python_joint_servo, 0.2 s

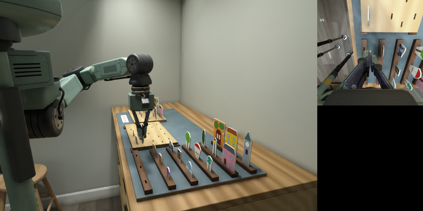R joints -39 100 68 135 67 98 35, 492 -160 110, -1 -1 -100, 71 -70 0, 2. Torso joints 619. Base. Camera -54 -545 369, 84 49 -23, 50 -87 -1
arm.servo_j([-0.683, 1.745, 1.187, 2.356, 1.166, 1.702, 0.613])
arm.gripper.move(0.002)
torso.move(0.619)
base.move(0.000, 0.000, 0.000)

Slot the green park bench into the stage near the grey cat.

arm.servo_j([-0.803, 1.763, 1.226, 2.287, 1.198, 1.696, 0.807])
arm.gripper.move(0.000)
